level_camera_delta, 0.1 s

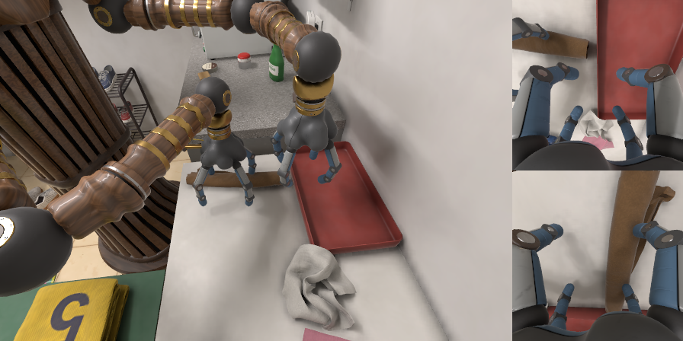R -112 556 457, 0 99 -12, 73 8 68, 166, tips 0 -92 179, 93 0 179, 1 94 179, -92 0 179. L 97 460 429, 0 100 0, 64 0 77, 100, tips 0 60 179, 59 0 179, 0 -59 179, -60 0 179. Base. Camera 1419, -4 74 68, 100 5 0

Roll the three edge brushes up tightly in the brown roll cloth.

R500502499498500500499t500500500i497499500m499499500r500500500 L500500500500500500499t500500500i500500500m500500500r500500500 B500500500
